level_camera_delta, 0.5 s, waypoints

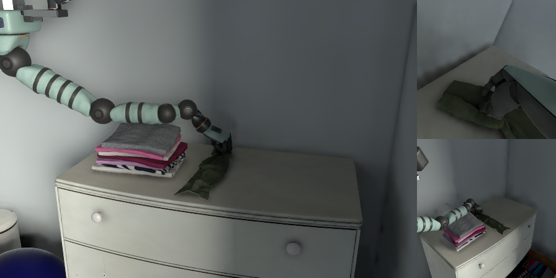R 63 582 1541, 13 97 21, 98 -10 -17, 4, tips 15 33 124, 22 60 125, 5 44 74, -11 40 66, -27 38 59. Base. Camera 1447, 0 32 95, 100 -1 0

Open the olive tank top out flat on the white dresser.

R504502499501500507518t499485500i501509500m500500499r500500500l500500499 B500500500
